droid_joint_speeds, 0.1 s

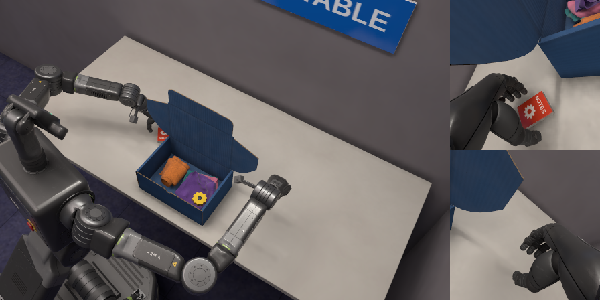R joints 68 68 -55 82 83 -59 -6, 560 -444 977, 6 2 -100, 96 26 7, 40, tips 14 19 124, 21 74 126, 4 74 125, -13 74 122, -27 77 110. L joints 74 43 -86 95 67 -46 14, 532 125 843, 0 0 -100, -74 67 -1, 71, tips 15 -4 125, 21 -89 125, 4 -90 125, -12 -90 121, -28 -91 108. Torso joints 283. Base. Camera -138 -850 2297, 44 40 -81, 71 -70 4

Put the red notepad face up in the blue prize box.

[0.00, 0.00, 0.00, 0.01, 0.00, 0.00, 0.00, 0.58, 0.000, 0.000, 0.000, 0.000, 0.000, 0.000, 0.000, 0.000, 0.000, 0.000, 0.000, 0.000, 0.000, 0.000, 0.000, -0.04, -0.10, -0.01, -0.10, -0.10, 0.00, 0.12, 0.27, 0.000, 0.000, 0.000, 0.000, 0.000, 0.000, 0.000, 0.000, 0.000, 0.000, 0.000, 0.000, 0.000, 0.000, 0.000, 0.000, 0.000, 0.000, 0.00]
